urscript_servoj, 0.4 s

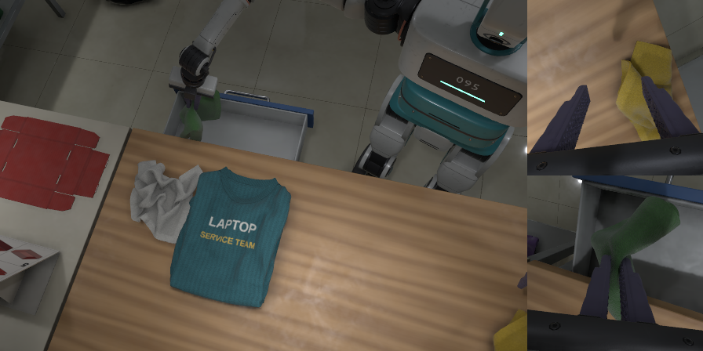R joints 78 91 -94 84 -103 67 156, 376 -671 883, 10 -25 -96, -36 89 -27, 12. L joints 121 79 -121 123 86 -85 42, 383 375 974, 11 9 -99, 2 100 9, 68. Torso joints 394. Base. Camera 742 -12 2072, -22 -27 -94, -55 83 -10
servoj([1.3565, 1.5836, -1.6360, 1.4672, -1.7991, 1.1687, 2.7248]) # right
rq_move(231) # right
servoj([2.1097, 1.3712, -2.1172, 2.1530, 1.5074, -1.4851, 0.7411]) # left
rq_move(119) # left
set_torso([0.394])
set_base([0.000, 0.000, 0.0000])

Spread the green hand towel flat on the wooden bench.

servoj([1.2902, 1.5073, -1.6734, 1.4116, -1.7861, 1.0792, 2.7788]) # right
rq_move(241) # right
set_base([0.000, 0.000, -0.0001])
